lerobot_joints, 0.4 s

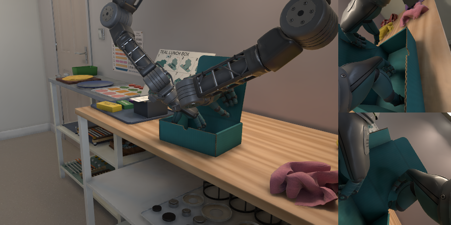R joints -23 27 -90 86 -102 -89 94, 46 -59 981, 68 -18 -71, 70 42 57, 30, tips 15 24 125, 21 69 125, 4 69 125, -12 70 122. L joints -26 35 -79 95 -69 -41 69, -33 51 878, 11 7 -99, -61 80 -1, 70, tips 15 -5 125, 22 -90 126, 4 -89 126, -13 -90 122. Torso joints 745. Base. Camera -777 -700 1250, 64 72 -27, 75 -66 0
{"right_j1.pos": -22.7, "right_j2.pos": 27.0, "right_j3.pos": -90.0, "right_j4.pos": 85.8, "right_j5.pos": -101.6, "right_j6.pos": -89.4, "right_j7.pos": 94.3, "right_grip.pos": 31, "right_thumb_x.pos": 14.9, "right_thumb_y.pos": 24.2, "right_thumb_z.pos": 124.6, "right_index_x.pos": 21.1, "right_index_y.pos": 69.2, "right_index_z.pos": 125.2, "right_middle_x.pos": 4.4, "right_middle_y.pos": 68.8, "right_middle_z.pos": 125.4, "right_ring_x.pos": -12.1, "right_ring_y.pos": 70.1, "right_ring_z.pos": 121.8, "left_j1.pos": -25.8, "left_j2.pos": 35.2, "left_j3.pos": -79.2, "left_j4.pos": 94.8, "left_j5.pos": -68.9, "left_j6.pos": -41.1, "left_j7.pos": 69.2, "left_grip.pos": 73, "left_thumb_x.pos": 14.7, "left_thumb_y.pos": -4.6, "left_thumb_z.pos": 124.8, "left_index_x.pos": 22.0, "left_index_y.pos": -89.6, "left_index_z.pos": 125.6, "left_middle_x.pos": 3.8, "left_middle_y.pos": -88.9, "left_middle_z.pos": 125.5, "left_ring_x.pos": -12.9, "left_ring_y.pos": -90.2, "left_ring_z.pos": 121.8, "t1.pos": 744.8, "forward.pos": 0.0, "left.pos": 0.0, "turn_left.pos": 0.0}

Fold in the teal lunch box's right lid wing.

{"right_j1.pos": -24.2, "right_j2.pos": 32.1, "right_j3.pos": -93.1, "right_j4.pos": 89.6, "right_j5.pos": -102.2, "right_j6.pos": -86.1, "right_j7.pos": 93.6, "right_grip.pos": 32, "right_thumb_x.pos": 14.9, "right_thumb_y.pos": 24.3, "right_thumb_z.pos": 124.6, "right_index_x.pos": 21.0, "right_index_y.pos": 69.9, "right_index_z.pos": 125.4, "right_middle_x.pos": 4.4, "right_middle_y.pos": 71.5, "right_middle_z.pos": 126.3, "right_ring_x.pos": -12.2, "right_ring_y.pos": 70.1, "right_ring_z.pos": 121.8, "left_j1.pos": -25.1, "left_j2.pos": 34.0, "left_j3.pos": -79.1, "left_j4.pos": 91.7, "left_j5.pos": -69.7, "left_j6.pos": -40.4, "left_j7.pos": 70.3, "left_grip.pos": 56, "left_thumb_x.pos": 15.0, "left_thumb_y.pos": -13.7, "left_thumb_z.pos": 124.2, "left_index_x.pos": 21.3, "left_index_y.pos": -83.9, "left_index_z.pos": 125.1, "left_middle_x.pos": 3.8, "left_middle_y.pos": -85.8, "left_middle_z.pos": 124.5, "left_ring_x.pos": -12.8, "left_ring_y.pos": -90.3, "left_ring_z.pos": 121.8, "t1.pos": 743.4, "forward.pos": 0.0, "left.pos": -0.1, "turn_left.pos": 0.0}
